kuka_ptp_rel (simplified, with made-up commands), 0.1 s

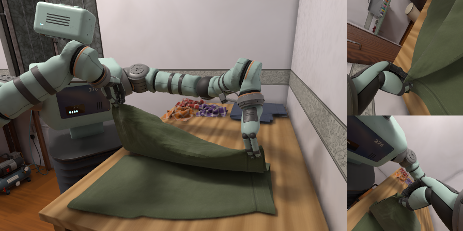R joints 97 35 -46 104 150 -89 -13, 374 63 985, -17 21 -96, -62 74 27, 0, tips 13 36 103, 17 47 105, 4 44 104. L joints 80 60 -34 71 103 -94 -4, 696 319 886, 8 30 -95, -66 73 17, 1, tips 17 -35 103, 19 -50 105, 4 -47 104. Torso joints 116. Base. Camera 1045 -102 1160, -84 45 -31, 49 87 -4

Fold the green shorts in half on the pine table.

R: PTP_REL {A1 -0.40, A2 0.37, A3 0.21, A4 0.00, A5 0.33, A6 -0.25, A7 -0.35}
L: PTP_REL {A1 0.41, A2 -0.48, A3 -0.29, A4 -0.44, A5 -0.27, A6 -0.14, A7 0.11}
L: GRIP(0.0)
SET_base({forward -0.4, left 0.5, turn_left -0.01})
